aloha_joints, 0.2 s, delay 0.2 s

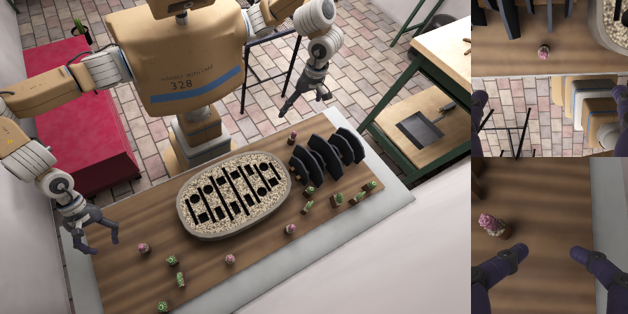R joints 127 76 -121 108 -61 -9 -150, 468 -474 114, 56 0 -83, 0 -100 0, 43, tips 0 -30 146, 0 29 147. L joints 148 26 -125 103 -74 46 -112, 368 251 238, 0 0 -100, 0 -100 0, 126, tips 0 75 146, 0 -74 147. Torso joints 458. Base. Camera 725 -198 872, -40 23 -89, 46 89 3
[2.587, 0.453, -2.181, 1.797, -1.298, 0.811, -1.960, 1.00, 0.000, 0.075, 0.146, 0.000, -0.074, 0.147, 2.223, 1.323, -2.117, 1.891, -1.068, -0.156, -2.613, 0.34, 0.000, -0.030, 0.146, 0.000, 0.029, 0.147, 0.458, 0.000, 0.000, 0.000]

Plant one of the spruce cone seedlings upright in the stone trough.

[2.586, 0.453, -2.182, 1.796, -1.298, 0.811, -1.961, 1.00, 0.000, 0.075, 0.146, 0.000, -0.074, 0.147, 2.188, 1.222, -2.097, 1.901, -1.059, -0.173, -2.504, 0.34, 0.000, -0.030, 0.146, 0.000, 0.030, 0.147, 0.458, 0.000, 0.000, 0.000]
